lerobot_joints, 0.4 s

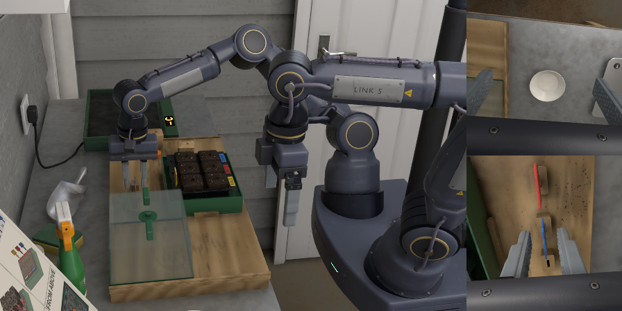R joints 5 50 18 62 -35 75 110, 607 -205 90, 0 0 -100, 100 -3 0, 28. L joints -26 3 -10 93 -19 90 18, 375 215 289, 0 0 -100, 0 100 0, 110. Torso joints 523. Camera 640 1012 822, -19 -86 -48, -98 20 4
{"right_j1.pos": 4.9, "right_j2.pos": 49.6, "right_j3.pos": 18.0, "right_j4.pos": 62.1, "right_j5.pos": -35.0, "right_j6.pos": 75.5, "right_j7.pos": 109.9, "right_grip.pos": 25, "left_j1.pos": -26.2, "left_j2.pos": 2.9, "left_j3.pos": -9.5, "left_j4.pos": 93.2, "left_j5.pos": -18.7, "left_j6.pos": 89.9, "left_j7.pos": 17.7, "left_grip.pos": 100, "t1.pos": 522.6}

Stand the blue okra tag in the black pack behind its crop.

{"right_j1.pos": 4.9, "right_j2.pos": 49.6, "right_j3.pos": 18.0, "right_j4.pos": 62.0, "right_j5.pos": -34.9, "right_j6.pos": 75.5, "right_j7.pos": 109.8, "right_grip.pos": 3, "left_j1.pos": -26.2, "left_j2.pos": 3.0, "left_j3.pos": -9.5, "left_j4.pos": 93.2, "left_j5.pos": -18.7, "left_j6.pos": 89.9, "left_j7.pos": 17.7, "left_grip.pos": 100, "t1.pos": 522.6}
